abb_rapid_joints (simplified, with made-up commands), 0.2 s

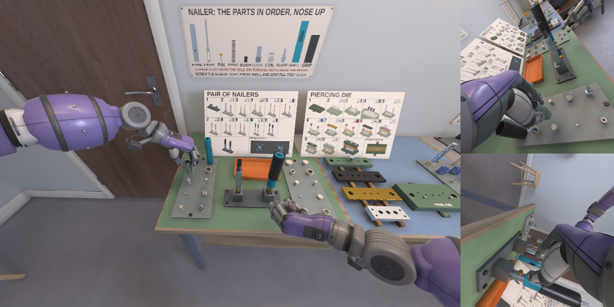R joints 95 69 -110 126 -100 -12 80, 434 -89 885, 87 37 -34, -39 92 0, 18, tips 15 24 124, 15 70 126, 6 44 74, -10 40 66. L joints 122 61 -109 94 118 -45 -47, 525 231 900, -1 0 -100, -43 90 0, 10, tips 15 -35 124, 24 -61 125, 6 -59 125, -10 -43 55. Torso joints 409. Base. Head 10 42. Camera 176 15 1296, 73 13 -67, 17 -99 0
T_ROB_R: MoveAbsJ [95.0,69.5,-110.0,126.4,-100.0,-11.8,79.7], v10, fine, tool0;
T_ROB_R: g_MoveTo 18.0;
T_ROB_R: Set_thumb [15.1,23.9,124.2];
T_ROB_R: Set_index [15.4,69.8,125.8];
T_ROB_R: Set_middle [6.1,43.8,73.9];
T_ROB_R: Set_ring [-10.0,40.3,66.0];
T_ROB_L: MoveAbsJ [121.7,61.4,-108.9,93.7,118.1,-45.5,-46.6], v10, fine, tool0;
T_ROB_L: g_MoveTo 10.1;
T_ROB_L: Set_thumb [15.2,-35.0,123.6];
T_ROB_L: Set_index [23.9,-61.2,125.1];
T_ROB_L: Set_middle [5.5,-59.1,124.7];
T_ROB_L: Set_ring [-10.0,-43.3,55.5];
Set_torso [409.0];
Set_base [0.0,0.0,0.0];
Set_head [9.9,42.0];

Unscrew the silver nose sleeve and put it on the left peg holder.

T_ROB_R: MoveAbsJ [95.1,69.6,-110.0,126.5,-100.0,-11.7,79.7], v10, fine, tool0;
T_ROB_R: g_MoveTo 17.8;
T_ROB_R: Set_thumb [14.9,24.0,124.2];
T_ROB_R: Set_index [15.3,69.5,125.8];
T_ROB_R: Set_middle [5.9,44.1,73.7];
T_ROB_R: Set_ring [-9.9,40.3,66.1];
T_ROB_L: MoveAbsJ [118.9,60.3,-109.9,89.4,121.7,-45.1,-54.5], v150, fine, tool0;
T_ROB_L: g_MoveTo 0.0;
T_ROB_L: Set_thumb [16.1,-45.9,120.1];
T_ROB_L: Set_index [22.5,-54.4,123.3];
T_ROB_L: Set_middle [5.5,-53.6,122.3];
T_ROB_L: Set_ring [-9.9,-42.8,55.8];
